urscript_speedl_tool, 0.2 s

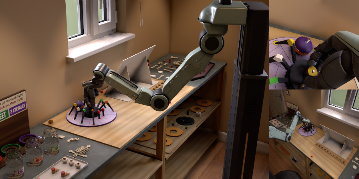R -243 893 2004, 1 100 0, -47 0 88, 22, tips 20 35 149, 32 76 151, 8 76 149, -14 52 67. Base. Camera 979, 0 37 93, 100 -1 0

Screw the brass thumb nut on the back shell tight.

speedl(in_tool([-0.001, -0.001, 0.005, 0.01, 0.03, -1.42]), a=5)
rq_move(193)
set_thumb([0.000, -0.016, 0.000])
set_index([-0.001, 0.016, -0.001])
set_middle([0.000, 0.012, 0.000])
set_ring([0.000, 0.000, 0.000])
set_base([0.000, 0.000, 0.00])
